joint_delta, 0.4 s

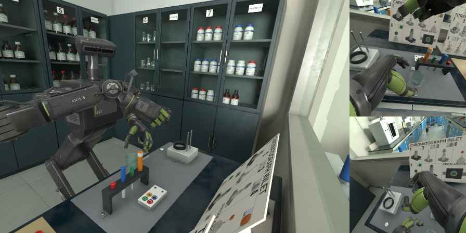R joints 89 55 -72 117 71 -53 93, 505 -85 1099, 9 76 -65, 99 -12 0, 17, tips 17 25 106, 17 69 108, 6 44 75, -10 40 66, -21 39 59. L joints 64 14 -78 125 19 -89 125, 403 -122 958, 16 -69 -71, -98 -22 0, 73, tips 15 -3 124, 24 -90 126, 6 -91 125, -10 -40 66, -21 -39 60. Torso joints 372. Base. Camera 833 -660 1310, -40 87 -29, 90 44 7

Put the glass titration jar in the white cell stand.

R500500500500500500500501t500499500i500500500m500500500r500500500l500500500 L484474476455468525505499i500500500m500500500r500500499l500501500 B500500500
